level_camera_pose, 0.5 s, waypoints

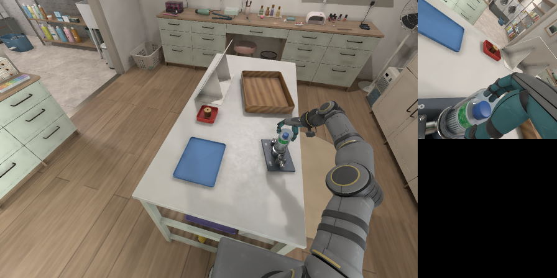R 346 602 568, 0 100 0, -68 0 73, 55, tips 13 3 105, 18 72 106, 3 71 105. Base. Head 16 48. Camera 1555, 0 74 67, 100 0 0
R587650392500600500432500573055t500500500i500500500m500500500 B500500500 E500500

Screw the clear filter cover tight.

R586650392500600500455500589037t501524497i499484498m501489498
